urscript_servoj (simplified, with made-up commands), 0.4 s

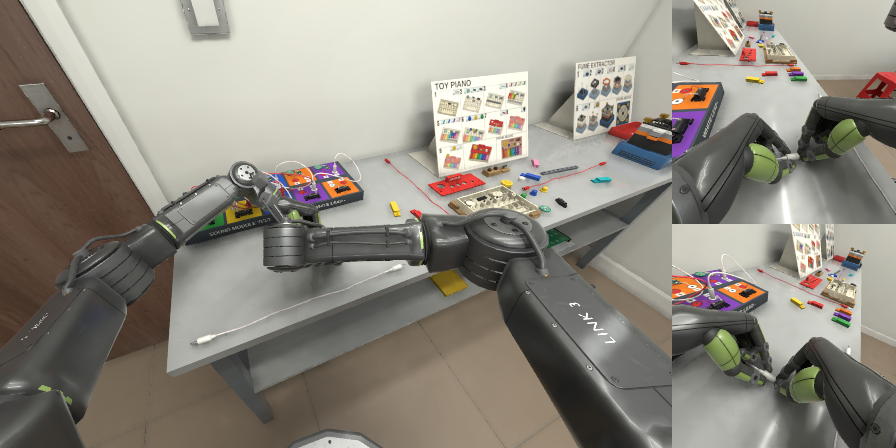R joints 84 -3 -96 91 44 -104 149, 494 88 15, 32 25 -91, 64 -77 1, 0, tips 15 42 124, 17 50 125, 7 43 68, -10 41 61, -22 40 55. L joints 67 32 -62 62 115 -77 -19, 522 107 14, -53 -36 -76, -58 81 3, 0, tips 15 -35 125, 16 -56 126, 7 -44 73, -10 -40 65, -21 -39 58. Torso joints 241. Base. Head 6 42. Camera 105 10 466, 74 7 -67, 10 -100 0
right: servoj([1.4713, -0.0499, -1.6699, 1.5834, 0.7760, -1.8105, 2.6040])
right: rq_move(255)
right: set_thumb([0.015, 0.042, 0.124])
right: set_index([0.017, 0.050, 0.125])
right: set_middle([0.007, 0.043, 0.068])
right: set_ring([-0.010, 0.041, 0.061])
right: set_little([-0.022, 0.040, 0.055])
left: servoj([1.1684, 0.5639, -1.0900, 1.0906, 2.0066, -1.3506, -0.3376])
left: rq_move(254)
left: set_thumb([0.015, -0.035, 0.125])
left: set_index([0.016, -0.056, 0.126])
left: set_middle([0.007, -0.044, 0.073])
left: set_ring([-0.010, -0.040, 0.065])
left: set_little([-0.021, -0.039, 0.058])
set_torso([0.241])
set_base([0.000, 0.000, 0.0000])
set_head([0.0999, 0.7331])

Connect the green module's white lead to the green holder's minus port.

right: servoj([1.4683, -0.0513, -1.6747, 1.5786, 0.7743, -1.8080, 2.6035])
right: rq_move(254)
right: set_thumb([0.015, 0.046, 0.123])
right: set_index([0.018, 0.045, 0.123])
right: set_middle([0.007, 0.043, 0.069])
right: set_little([-0.021, 0.040, 0.055])
left: servoj([1.1679, 0.5620, -1.0899, 1.0869, 2.0065, -1.3510, -0.3402])
left: set_thumb([0.016, -0.047, 0.122])
left: set_index([0.019, -0.044, 0.123])
left: set_middle([0.007, -0.044, 0.069])
left: set_ring([-0.010, -0.040, 0.060])
left: set_little([-0.020, -0.039, 0.056])
set_base([0.000, 0.000, 0.0004])
